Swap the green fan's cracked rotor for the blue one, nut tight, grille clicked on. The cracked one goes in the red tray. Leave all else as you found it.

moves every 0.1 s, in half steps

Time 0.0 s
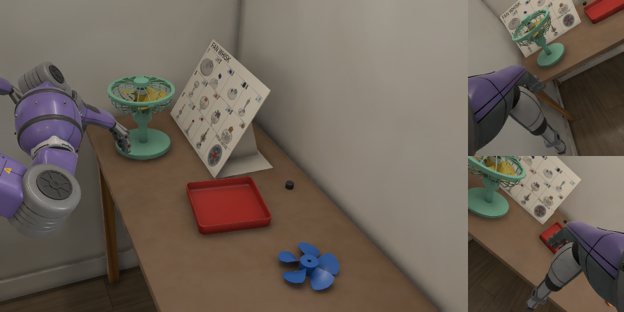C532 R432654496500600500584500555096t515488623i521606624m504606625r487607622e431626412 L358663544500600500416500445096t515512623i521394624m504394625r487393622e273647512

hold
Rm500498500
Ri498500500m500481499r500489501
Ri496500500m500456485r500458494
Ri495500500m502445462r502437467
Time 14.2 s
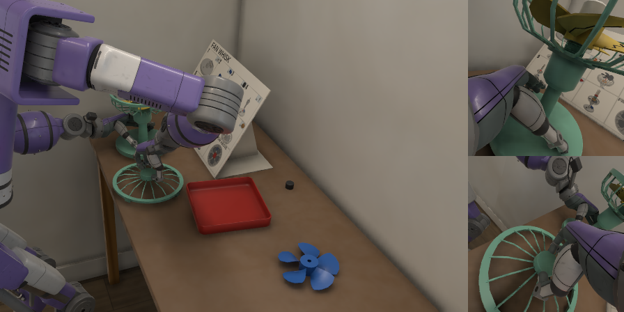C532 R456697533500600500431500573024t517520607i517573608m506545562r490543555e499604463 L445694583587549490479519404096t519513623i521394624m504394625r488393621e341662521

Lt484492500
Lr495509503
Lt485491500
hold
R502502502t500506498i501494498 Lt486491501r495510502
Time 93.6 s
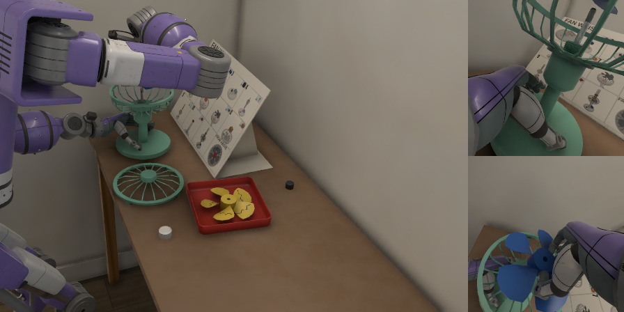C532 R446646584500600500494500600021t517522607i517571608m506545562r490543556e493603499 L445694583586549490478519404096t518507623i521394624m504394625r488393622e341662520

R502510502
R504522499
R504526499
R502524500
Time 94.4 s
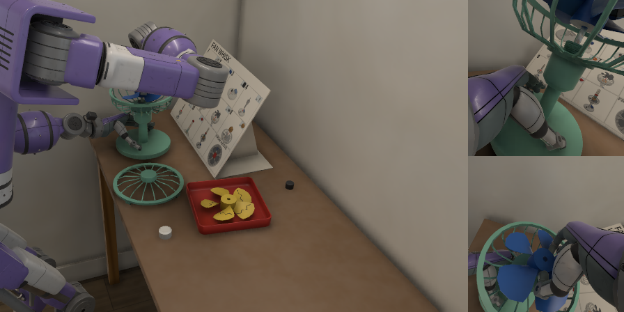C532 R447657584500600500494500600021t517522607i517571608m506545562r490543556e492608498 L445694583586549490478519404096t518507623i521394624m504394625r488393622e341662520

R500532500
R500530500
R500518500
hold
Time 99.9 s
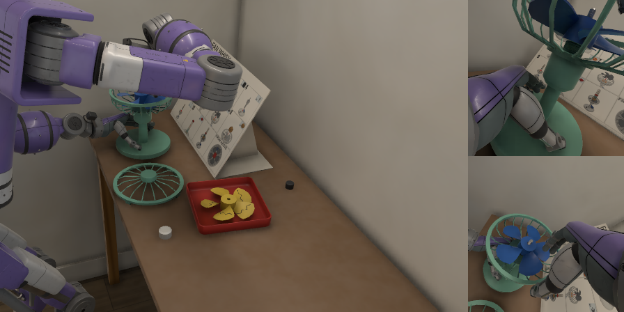C532 R458646568500600500485500599065t515506625i524583626m507587625r490540566e499601479 L445694583586549490478519404096t518507623i521394624m504394625r487393622e341662520

R553526393498480500500t500509500i500496500m500495500
R548532395498480500500t500502500m500496500
R541536392498478500500t500502500
R537538391498476500500t500499500m500499500
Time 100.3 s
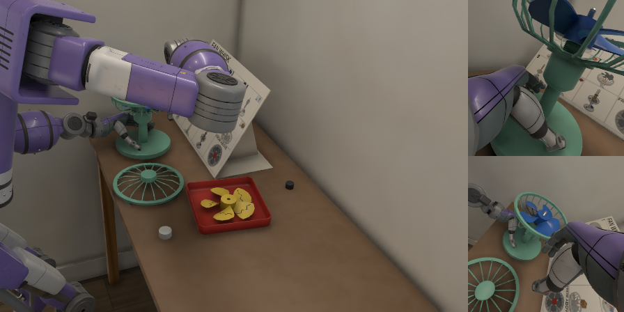C532 R468652545500600500469500595054t515511625i524580626m507580625r490540566e498598451 L445694583586549490478519404096t518507623i521394624m504394625r488393622e341662520

R532544390498476500500t500506499i500497499m500497499r500500499
R528546389500476500500t500501500i500499500m500499500r500500501
R520548391500476500500t500503500i500499500m500498500
R517550394498478500500t500499500i500501500m500501500r500500501
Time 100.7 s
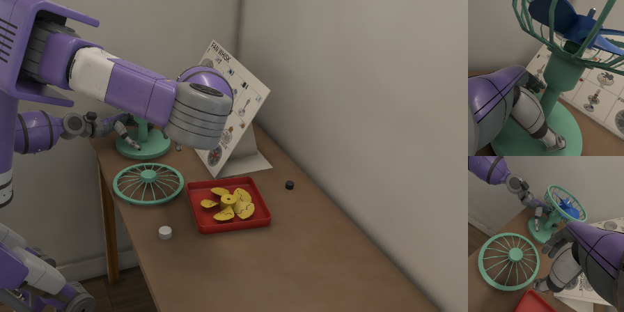C532 R474662520500600501453500588050t515514625i524578625m507579625r490540566e491593430 L445694583586549490478519404096t518507623i521394624m504394625r488393622e341662520

R513556394498478500500t500501500i500501500m500501500
R507558396500478500500
R501562397500478500500
R498566400500480498500
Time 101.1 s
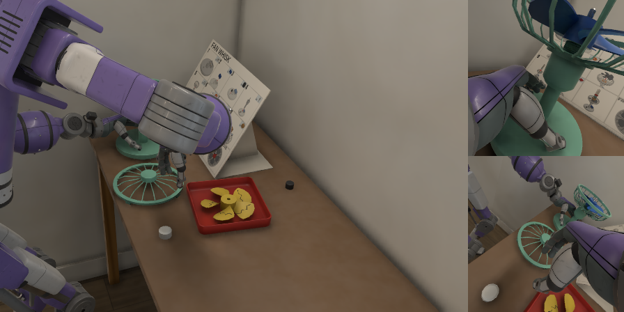C532 R475674497500600500440499580050t515515625i524579625m507579625r490540566e484588418 L445694583586549490478519404096t518507623i521394624m504394625r488393622e341662520

R494570411500482498500
R493574424500486500500
R494562454498490500500
R497544480
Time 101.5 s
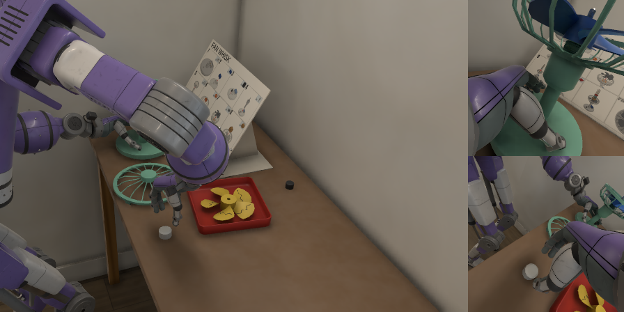C532 R473689482500600500432500574050t515515625i524579625m507579625r490540566e482588417 L445694583586549490478519404096t518507623i521394624m504394625r488393622e341662520

R499524496500496498500
Lr498503500
R500500500500500500500
hold
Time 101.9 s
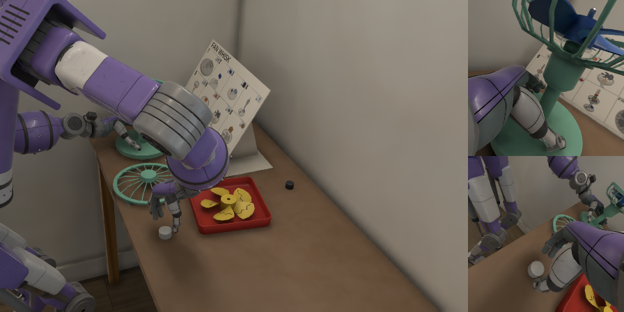C532 R473692481500600500431500573050t515515625i524579625m507579625r490540566e483589418 L445694583586549490478519404096t518507623i521394624m504394625r488393621e341662520

Lr498503501
hold
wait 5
R497512505500516500500t500504500i500496500m500496500
R495526507500530500500t500505500i500495500m500495500 Lr498503502
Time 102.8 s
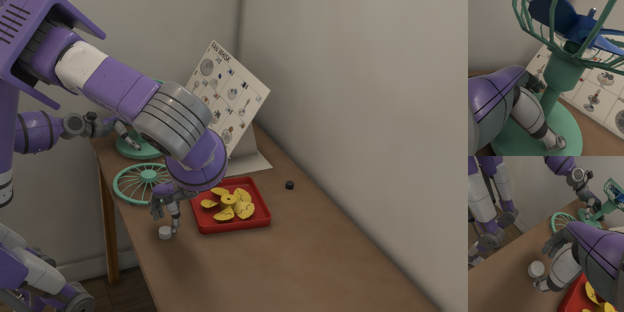C532 R473694482500600500437500578046t515516625i524577625m507577625r490540566e483589418 L445694583586549490478519404096t518507623i521394624m504394625r488393621e341662520

R495532505500528500500t500505500i500495500m500495500
R499530504500520500500t500505500i500495500m500495500
R498526502t500504500i500495500m500495500
R500522502t500505500i500495500m500495500
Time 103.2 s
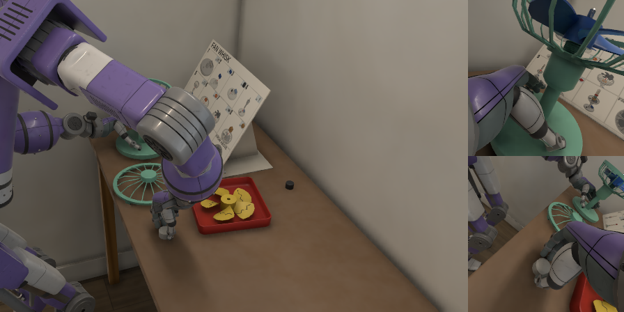C532 R472700482500600500447500585034t515522625i524571625m507571625r490540566e484593419 L445694583586549490478519404096t518507623i521394624m504394625r488393622e341662520

R500512500t500505500i500495500m500495500
R500504500500500500500t500505500i500495500m500495500 Lr498502500
Rt500505500i500495500m500495500
Rt500500499i500499500m500498500
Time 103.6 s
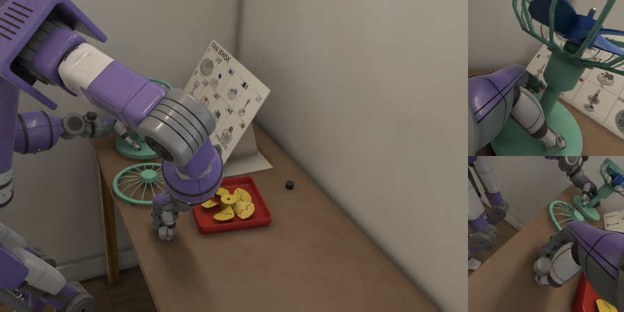C532 R472701482500600500447500585027t515525625i524567626m507566626r490540566e484593420 L445694583586549490478519404096t518507623i521394624m504394625r488393622e341662520

Rt500508498i499497499m500498499r500500499
Rt501515496i499494498m500495498r500500497
Rt502520495i499491498m499493497
Rt502518495i499491497r500500497 Lr497502500
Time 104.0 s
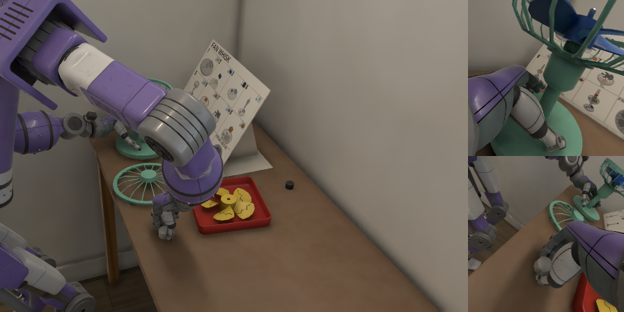C532 R472701482500600500447500585024t515527624i524567626m506566625r490540564e484593420 L445694583586549490478519404096t518507623i521394624m504394625r488393622e341662520

Ri499490497m499492497r500500497
Rm500492497r500500497
Rt501517495r500500497
Lr498503501
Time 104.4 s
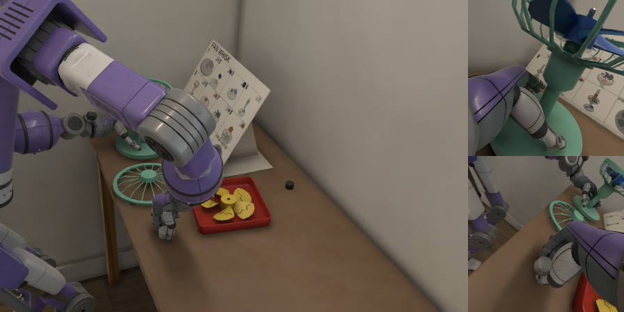C532 R472701482500600500447500585024t515527624i524566625m506566625r490540560e484593420 L445694583586549490478519404096t518507623i521394624m504394625r487393621e341662520

Rr500501497
hold
R500488500 Lr498503502
R500468502500496500500r500501498
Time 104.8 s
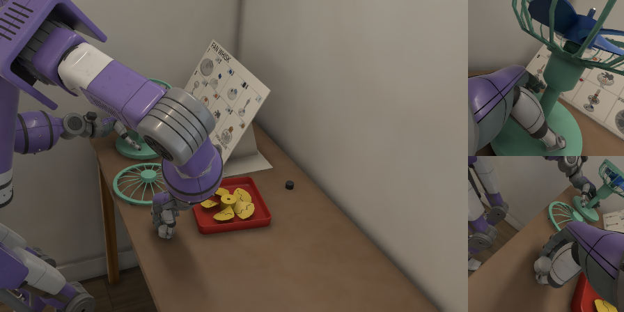C532 R472699482500600500447500585024t515527624i524566625m506566625r490541557e484593419 L445694583586549490478519404096t518507623i521394624m504394625r487393622e341662520

R496444517500484500500
R489426540500468500500
R485420561500454500500r500502499
R481422576498444500500
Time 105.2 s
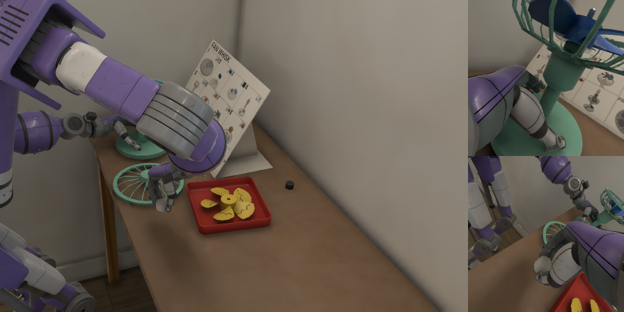C532 R470683492500600500426500568024t515527624i524566625m506566625r490543555e484590419 L445694583586549490478519404096t518507623i521394624m504394625r487393622e341662520

R477424587498436500500e541532564
R476432592500432500500e551534589 Lr498503500
R476436594500428500500
R472442595498424502500 Lt492500500
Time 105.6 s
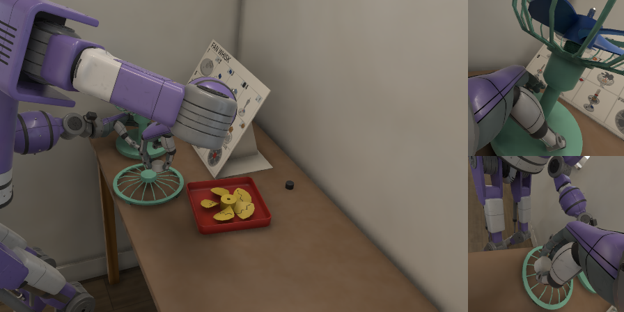C532 R464668512501600500402500522024t515527624i524566625m506566625r490544555e494597437 L445694583586549490478519404096t518507623i521394624m504394625r488393621e341662520

R471442599498422502500
R472444601500420500500
R471448599500420500500e507498673 Lr498502501
R472450601500418500500
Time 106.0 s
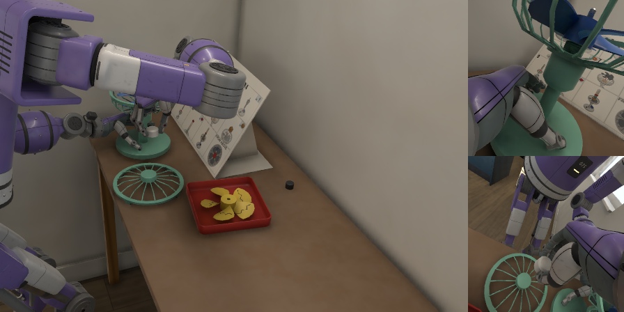C532 R459656533500600500407500462024t515527624i524566625m506566625r490544555e500600472 L445694583586549490478519404096t518507623i521394624m504394625r487393621e341662520

R471452605500418500500
R470456603500422500500
R469458606500424498500e435456653
R467460608500426498500e417426648
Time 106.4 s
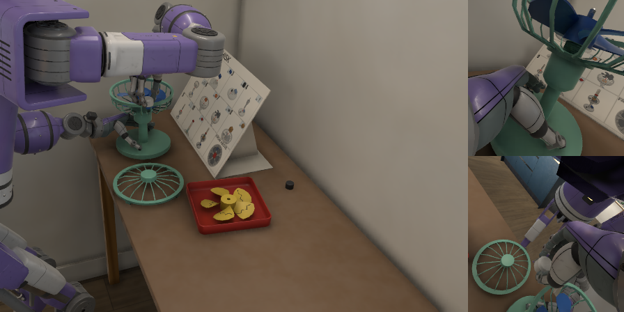C532 R452647556500600500444499417024t515527624i524566625m506566625r490544555e490595508 L445694583586549490478519404096t518507623i521394624m504394625r488393622e341662520

R469466608500432498500e401422632
R472474609502436500500e387450614
R474488600502446500500e384482594
R476506583502458500500e391500572
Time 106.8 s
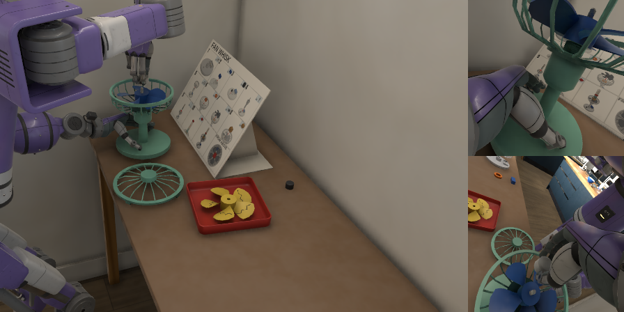C532 R446642578499600499484499401024t515527624i524566625m506566625r490544555e467584533 L445694583586549490478519404096t518507623i521394624m504394625r488393622e341662520

R483522559502470500500e414506546
R493530530502482498500e452514521
R501528512502490498500
hold
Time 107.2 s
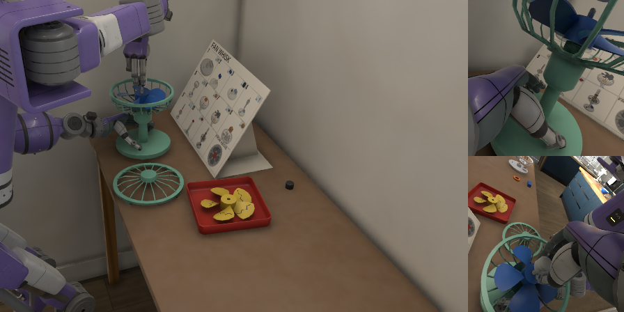C532 R444646584500600499497499400024t515527624i524566625m506566625r490544555e453587540 L445694583586549490478519404096t518507623i521394624m504394625r488393622e341662520

R502506502502500500500
hold
hold
R500500500
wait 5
Lr497502501
hold
hold
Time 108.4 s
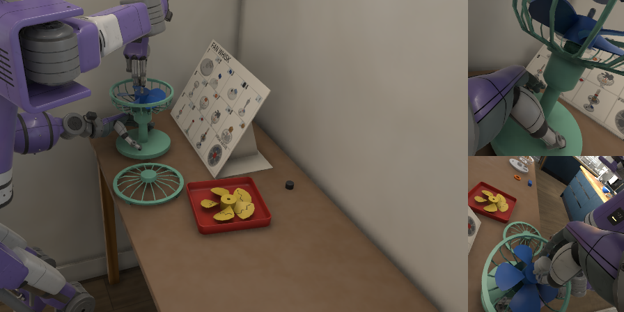C532 R444647584500600500497500400024t515527624i524566625m506566625r490544555e454587540 L445694583586549490478519404096t518507623i521394624m504394625r487393622e341662520

R500508502
R501516504
R501522504
R500522502e496522501
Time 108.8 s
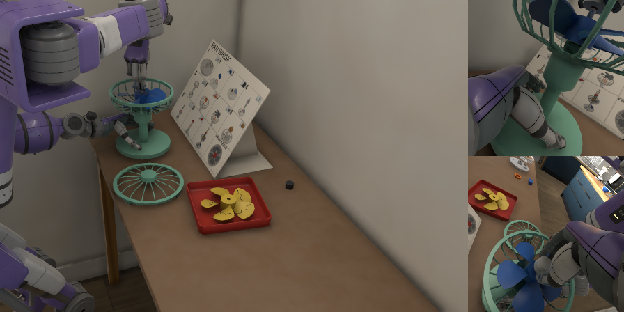C532 R444650584500600500497500400024t515527624i524566625m506566625r490544555e453589540 L445694583586549490478519404096t518507623i521394624m504394625r487393622e341662520

R500520500
R502518502 Lr498502500
R500514502
hold
